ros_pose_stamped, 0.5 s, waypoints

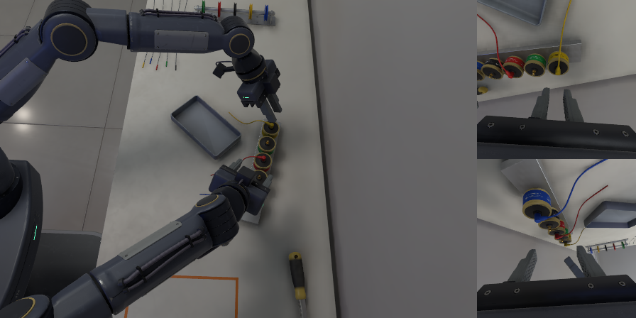R 682 179 122, 35 71 -60, -89 46 2, 66. L 732 344 121, 48 -23 -85, 43 90 0, 22. Camera 606 -188 883, 5 46 -88, 100 2 7
right_pose: {position: {x: 0.6816, y: 0.1788, z: 0.1216}, orientation: {x: -0.463, y: 0.766, z: 0.239, w: 0.375}}
right_gripper: {position: 0.0664}
left_pose: {position: {x: 0.7322, y: 0.3443, z: 0.1210}, orientation: {x: 0.214, y: 0.936, z: -0.061, w: 0.272}}
left_gripper: {position: 0.0223}

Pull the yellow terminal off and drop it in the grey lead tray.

right_pose: {position: {x: 0.6939, y: 0.1867, z: 0.0953}, orientation: {x: -0.475, y: 0.750, z: 0.246, w: 0.390}}
left_pose: {position: {x: 0.7318, y: 0.3444, z: 0.1212}, orientation: {x: 0.215, y: 0.936, z: -0.061, w: 0.271}}
